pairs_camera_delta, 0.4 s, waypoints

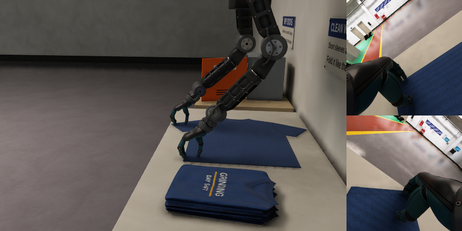R 40 39 2045, 0 96 29, -99 -4 13, 46, tips 15 17 124, 21 78 125, 4 78 125, -12 78 122. L 80 171 1579, 0 96 27, 99 4 -14, 46, tips 15 -16 124, 21 -77 125, 4 -77 125, -12 -78 122. Base. Camera 1419, 0 -96 -27

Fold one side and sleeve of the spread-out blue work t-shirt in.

R: position x=+1 y=+5 z=+1 rotation rx=+0.0 ry=+0.0 rz=-0.1 grip=+1 thumb thumb_x=+0 thumb_y=+0 thumb_z=+0 index index_x=+0 index_y=+0 index_z=+0 middle middle_x=+0 middle_y=+0 middle_z=+0 ring ring_x=+0 ring_y=+0 ring_z=+0 | L: position x=+0 y=+3 z=-1 rotation rx=+0.2 ry=+0.2 rz=+0.0 grip=-1 thumb thumb_x=+0 thumb_y=+0 thumb_z=+0 index index_x=+0 index_y=+0 index_z=+0 middle middle_x=+0 middle_y=+0 middle_z=+0 ring ring_x=+0 ring_y=+0 ring_z=+0 | base forward=+0 left=+0 turn_left=+0.0
